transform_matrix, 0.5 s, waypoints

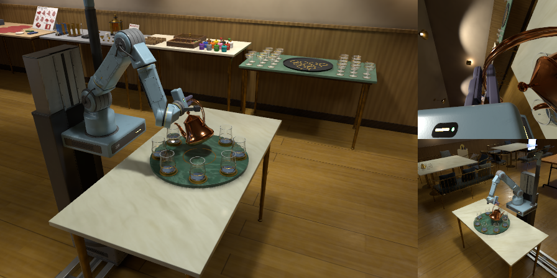R 516 100 272, 16 99 6, 37 0 -93, 9. Base. Camera 1141 -1176 827, -34 81 -47, 92 39 0
matrix: 0.915 0.370 0.159 0.516 -0.171 0.000 0.985 0.100 0.365 -0.929 0.064 0.272; gripper: 0.009
base: 0.000 0.000 0.000

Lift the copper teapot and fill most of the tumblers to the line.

matrix: 0.970 0.162 0.180 0.532 -0.188 0.036 0.982 0.098 0.153 -0.986 0.065 0.266; gripper: 0.000
